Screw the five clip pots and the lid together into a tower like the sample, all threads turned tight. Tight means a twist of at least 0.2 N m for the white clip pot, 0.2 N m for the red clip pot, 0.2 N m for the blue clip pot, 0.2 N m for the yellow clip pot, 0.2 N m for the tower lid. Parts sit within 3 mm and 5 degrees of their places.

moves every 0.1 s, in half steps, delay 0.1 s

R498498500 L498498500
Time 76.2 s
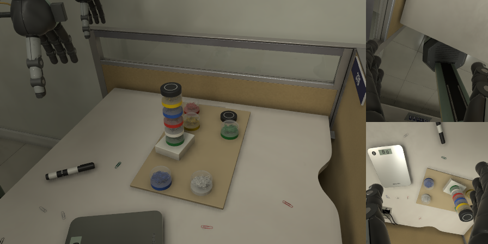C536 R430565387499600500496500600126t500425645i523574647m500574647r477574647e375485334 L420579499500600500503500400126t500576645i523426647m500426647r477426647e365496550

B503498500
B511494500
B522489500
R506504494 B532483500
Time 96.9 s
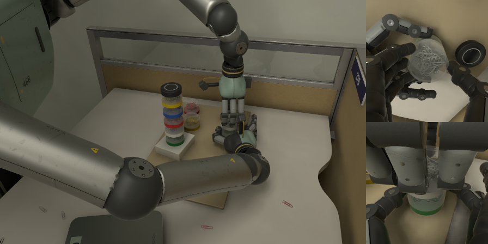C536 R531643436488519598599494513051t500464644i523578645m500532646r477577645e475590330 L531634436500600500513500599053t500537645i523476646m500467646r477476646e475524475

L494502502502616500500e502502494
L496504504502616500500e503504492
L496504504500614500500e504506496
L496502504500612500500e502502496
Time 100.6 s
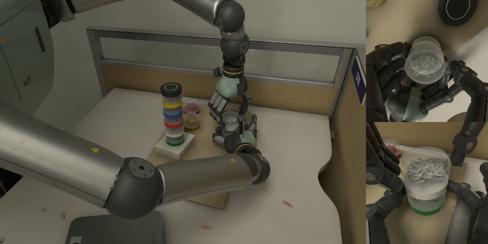C536 R531643436488519597599493513051t500464644i523578645m500532646r477577645e475590329 L531634437500600500588500548061t500541645i523462647m500461646r477462646e477539483

L498496498500384500500e502502494
L498498500500384500500e501498492
L498500500500384500500e502502494
L498498498500384500500e502504496
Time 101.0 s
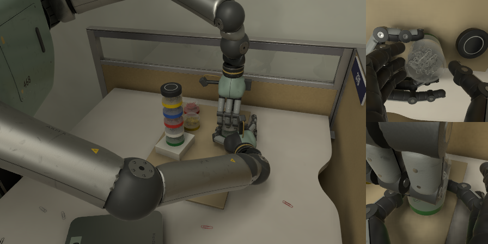C536 R531643436488519597599493514051t500464644i523578645m500532646r477577645e475590329 L531634437500600500519500598061t500541645i523462647m500461646r477462646e477538482

L496498500500382500500e502504496
L498498500500384500500e502506496
L498498500500382500500e502502494
L498498500500394500500
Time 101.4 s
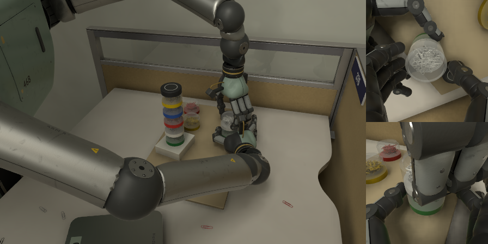C536 R531643436488519597599493514051t500464644i523578645m500532646r477577645e475590329 L531634437500600500437500578061t500541645i523462647m500461646r477462646e477538482

L498498498500438500500
L496500500500478500500
hold
hold
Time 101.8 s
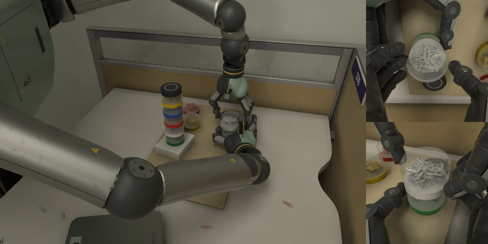C536 R531643436488519597599493514051t500464644i523578645m500532646r477577645e475590329 L531634437500600500407500538061t500541645i523462647m500461646r477462646e477539482

L498498500500504500500t500498500i500502500m500502500r500502500e501492490
L498498498500506500500t500495500i500505500m500505500r500505500e499484490
L498498498500508500500e499486490
L498498500500508500500t500495500i500505500m500505500r500505500e501494490
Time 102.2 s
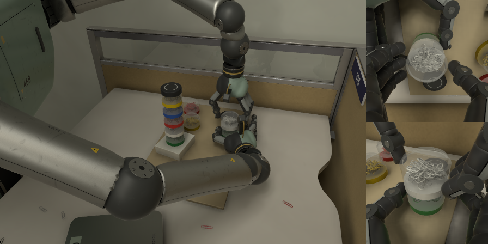C536 R531643436488519597599493514051t500464644i523578645m500532646r477577645e475590329 L531634437500600500408500539059t500539645i523463647m500463646r477463647e477537482

Rm500456482 L498498500500508500500t500499500i500505500m500500501r500505500e501498492
L498498500500506498500i500505500r500505500e502502496
L498498500500506498500t500501500i500505500r500505500e502502496
L498498500500508500500i500505500m500500499r500505500e502500494
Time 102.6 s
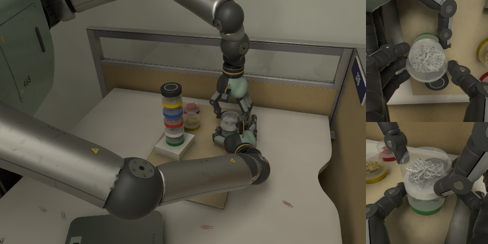C536 R531643436488519597599493513051t500464644i523578645m500532646r477577645e475590329 L531634437500600500410500544056t500537645i523469647m500464647r477469647e477536481

L498498500500508500500i500505500r500505500
L498498500500514500500i500505500r500505500
L498498500500552500500i500501500r500501500
L498500498500592500500t500494499i500502499m500503500r500501499
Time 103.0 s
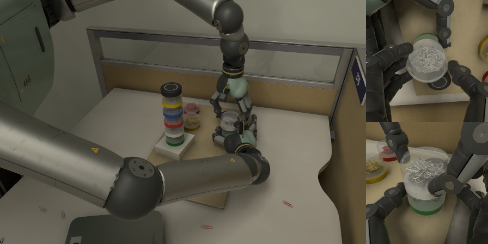C536 R531643436488519597599493514051t500464644i523578645m500532646r477577645e475590329 L531634437500600500414500551057t500538645i523473647m500464646r477474647e477535481

L496500498500612500500t500489499i500505499m500505500r500502499
L496498498500616500500t500486498i500507498m500507500r500504499
L496498500500618500500t500488498r500505499
L496498500500614500500t500488498i500508498m500507499r500507499e496474478
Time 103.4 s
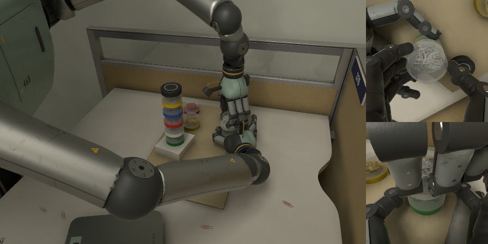C536 R531643436488519598599493513051t500464644i523578645m500532646r477577645e475590329 L531634437500600500474500596053t500536645i523473647m500465647r477474646e477531479

L496498500500616500500
L496498500500618500500e499492490
L496498500500614500500e502504498
L496498502500616500500e502502496
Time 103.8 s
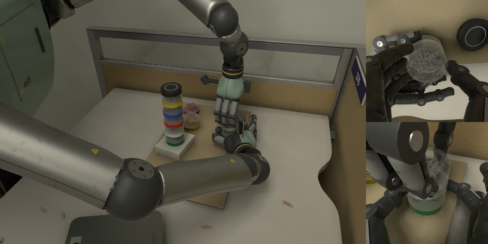C536 R531643436488519598599493513051t500464644i523578645m500532646r477577645e475590329 L531635437500600500556500583053t500536645i523473647m500465647r477475647e476526477

L496498502502616500500e502502494
L496500502502616500500e502504496
L496500502500616500500e502502496
L496498502500614500500e502502496
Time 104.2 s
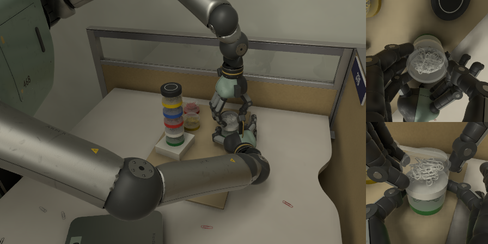C536 R531643436488519598599493513051t500464644i523578645m500532646r477577645e475590329 L531635437500600500598500521053t500536645i523474646m500465647r477475647e476526477

L498500502500614500500e502506498
L498500502500612500500e502504496
L498498504502610500500e502502494
L498498504502612500500e502504496
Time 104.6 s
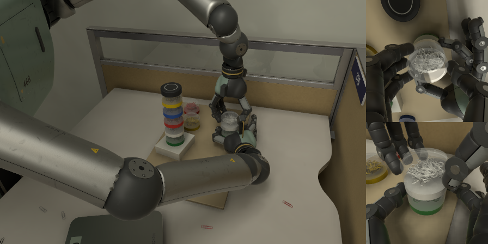C536 R531643436488519597599493513051t500464644i523578645m500532646r477577645e475590329 L531635437500600500574500432053t500536645i523474646m500466646r477475647e475526477

L500500502500610500500e502508500
L500500502500608500500e502504496
L500500502500600500500e504508496
L500500502502582500500e504518504
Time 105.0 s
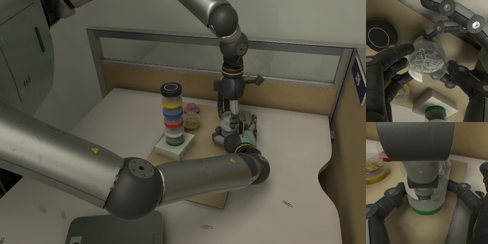C536 R531643436488519598599493513051t500464644i523578645m500532646r477577645e475590329 L531635437500600500500500400053t500536645i523474646m500466646r477475647e475526477

L500500502500566500500e504520506
L500498502500552500500r500503499
L500498502500534498500
L500498500500514498500t500487497r500499500
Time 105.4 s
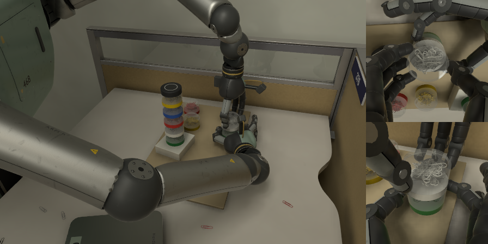C536 R532643436489519598599493512051t500464644i523578645m500532646r477577645e475590329 L531635437499600500452500412052t500536645i523472646m500466646r477479646e476528477

hold
hold
L500498500500506500500t500491499i500506499m500504500
L500496500500508500500t500498500i500502500m500501500r500501500
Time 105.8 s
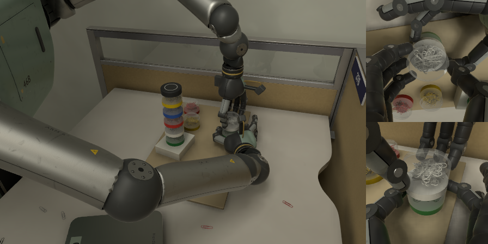C536 R532643436489519598599494512051t500464644i523578645m500532646r477577645e475591329 L531635437500600500447500415052t500536645i523472647m500466646r477478646e476527478

L500496500500508500500t500501500i500499500m500499500r500501500
L498492500500506500500r500501500
L498474500500494498500t500501500i500498500m500499500r500499500
L498454500500474498500m500498500
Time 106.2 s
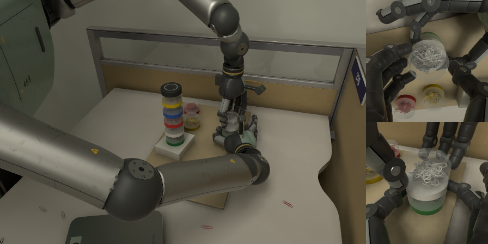C536 R532643436489519598599493513051t500464644i523578645m500532646r477577645e475590329 L531634437500600500444500417056t500539645i523471647m500465647r477477646e476527477

L498432500500442500500t500503500i500496500m500496500r500496499
L492426503498414502500t500506500i500490500m500493500r500490500
L479434517498400500500t500509500i500486500m500490500r500483501
L465452539500394500500t500510500i500486500m500490500r500481501
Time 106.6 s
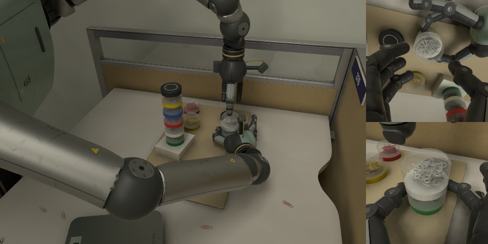C536 R531643436488519598599493513051t500464644i523578645m500533646r477577645e475590329 L530620438500600499489499401063t500542645i523465647m500460647r477471646e474522480

L452486554500392502500t500506500i500491500m500494500e481506566
L448516560500394502500t500503500m500498500e479514568
L444528562500394502500t500499500e475522572
L444530562500394500500t500499500r500498500e473530572
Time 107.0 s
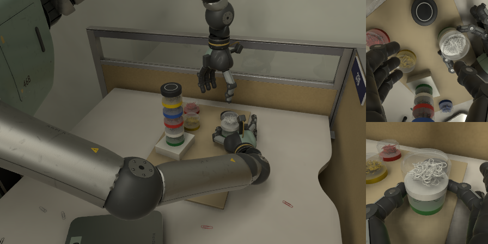C536 R531643436488519597599493513051t500464644i523578645m500533646r477577645e475590329 L522618448500600500556500417077t500548645i523455647m500453647r477456647e469523495

L446530560500394500500e468518564
L444528560500394500500e466514559
L446526558500396500500e464522559
L448528558500400502500e464532559
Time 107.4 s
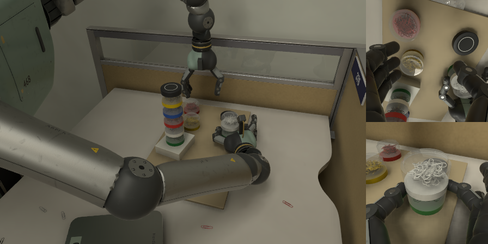C536 R531643436488519597599493514051t500464644i523578645m500533646r477577645e475590329 L509625463501600500600499492077t500548645i523454647m500453647r477454647e461527511

L455524551500414502500e467528548
L465518539500432500500
L479510519500462500500
L492502505500486500500
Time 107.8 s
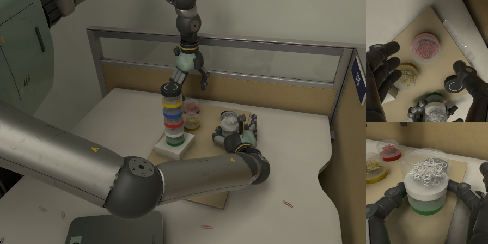C536 R531643436488519597599493514051t500464644i523578645m500533646r477577645e475590329 L501630473500600500587500549077t500548645i523454647m500453647r477454647e453532523

hold
hold
L499518492
L501538488
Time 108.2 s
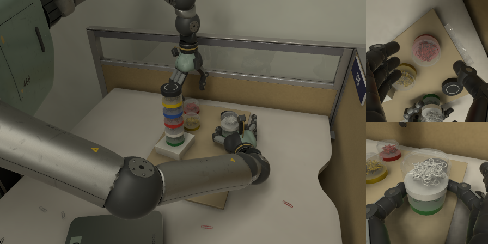C536 R531643436488519597599493514051t500464644i523578645m500532646r477577645e475590330 L501630473500600500586500551077t500548645i523454647m500453647r477454647e453533524

L501544490
L502538494
L498534496
L498528498
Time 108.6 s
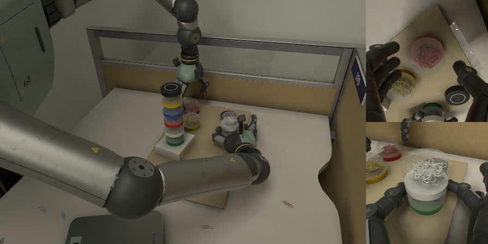C536 R531643436488519597599493514051t500464644i523578645m500532646r477577645e475590329 L501640472500600500586500551077t500548645i523454647m500453647r477454647e456537522

L498514498
hold
hold
L498498500
Lt500499500i500501500m500502500r500501500
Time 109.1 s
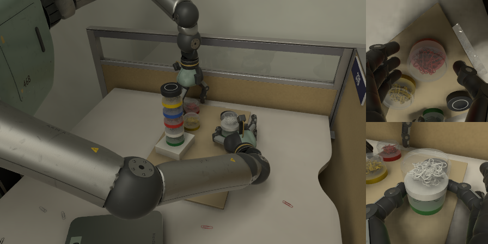C536 R531643436488519597599493514051t500464644i523578645m500532646r477577645e475590329 L501643472500600500586500551077t500548645i523454647m500453647r477454647e456539522

Lt500495500i500504500m500505500r500505500
hold
Li500505500m500505500r500505500
Lt500496500i500505500m500505500r500505500
Lt500496500i500505500m500505500r500505500
Lt500496500i500505500m500505500r500505500
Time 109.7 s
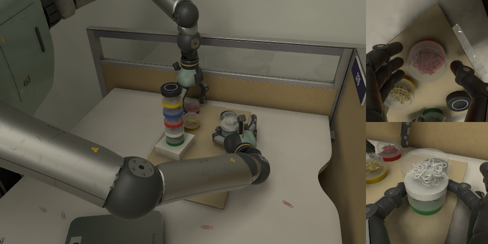C536 R531643436488519597599493514051t500464644i523578645m500532646r477577645e475590329 L501643472500600500586500551066t500543645i523459647m500459647r477459647e456539522

Lt500495500i500505500m500505500r500505500
Lt500495500i500505500m500505500r500505500
Lt500495500i500505500m500505500r500505500
Lt500495500i500505500m500505500r500505500
Lt500500499i500506500m500500499r500505500
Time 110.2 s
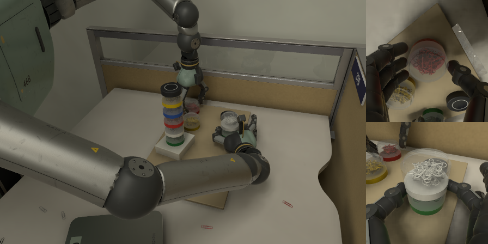C536 R531643436488519597599493514051t500464644i523578645m500532646r477577645e475590329 L501643472500600500586500551055t500538645i523466647m500465647r477466647e456539522

Li500506500r500506500
Lt500501500i500506500r500506500
Li500506499r500506499
Li500501500m500500501r500506500
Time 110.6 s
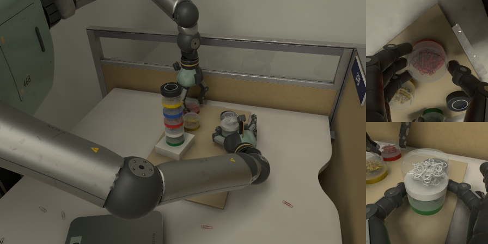C536 R531643436488519597599493514051t500464644i523578645m500532646r477577645e475590329 L501643472500600500586500551056t500538645i523472647m500464646r477473647e456539522

Lr500505500
Lr500501500
Lt500495499i500504499m500502500r500501499
Lt500490498i500506498m500505499r500503498
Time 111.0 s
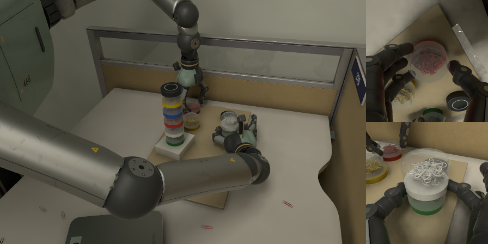C536 R531643436488519597599493514051t500464644i523578645m500532646r477577645e475590329 L501643472500600500586500551058t500540645i523473647m500464647r477476647e456539522

L498494498500498500500t500486498i500507498m500506499r500506498
L498468498500484500500
L498440498500462500500i500508498m500506499r500507498e494472498
L498422498500432500500e492454495
